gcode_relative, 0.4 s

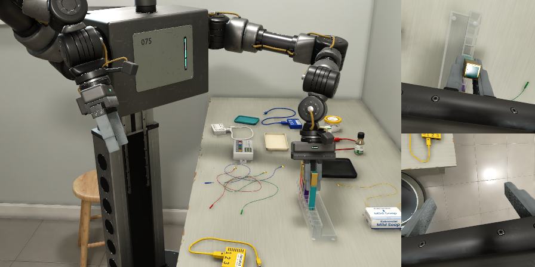R 419 -348 1122, 43 6 -90, 73 -62 30, 110. L 574 150 890, 27 -25 -93, -68 -73 0, 15. Camera 1172 -783 1500, -69 61 -39, 67 75 -1

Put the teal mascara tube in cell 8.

T2 G91 G1 X-0.9 Y0.3 Z-27.3 A0.0 B0.0 C0.0 S0.0
